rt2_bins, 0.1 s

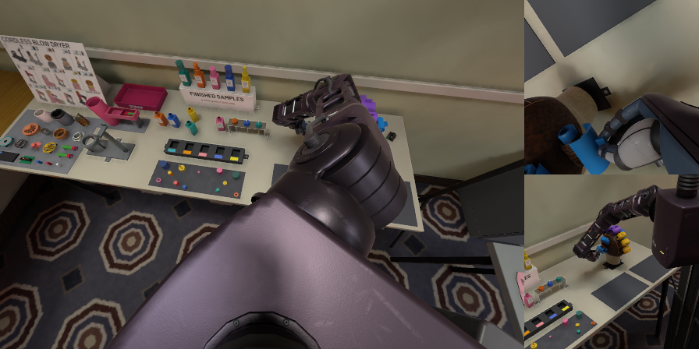R 210 -587 917, -64 -77 -2, 2 1 -100, 0, tips 13 34 104, 20 47 105, 6 47 105, -9 36 47, -18 35 43. Base. Head -51 66. Camera 88 -50 1552, 26 -31 -91, -78 -63 0

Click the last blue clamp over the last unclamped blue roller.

0 126 128 128 128 128 128 255 128 128 128 128 128 128 128 128 128 128 128 128 128 128 128 128 128 128 128 128
